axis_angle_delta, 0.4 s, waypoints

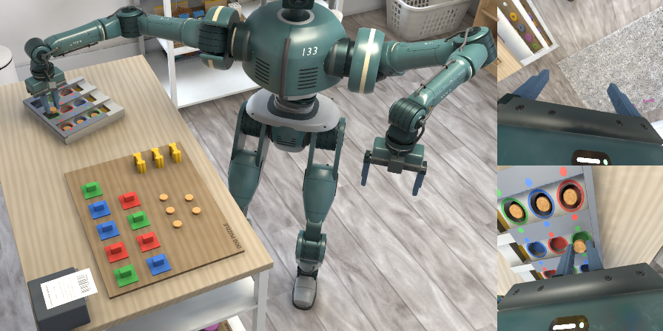R 193 -727 911, -1 0 -100, 86 -51 -1, 23. L 441 327 1086, 0 0 -100, 0 100 0, 110. Base. Camera 1539 248 2092, -72 -18 -67, -26 97 2

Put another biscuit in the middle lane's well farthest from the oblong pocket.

right position: 0.2 0.1 0.0; rotation: -0.99 0.03 -0.12 0.2; gripper: 2.0
left position: 0.0 0.0 0.0
base: 0.0 0.0 0.0
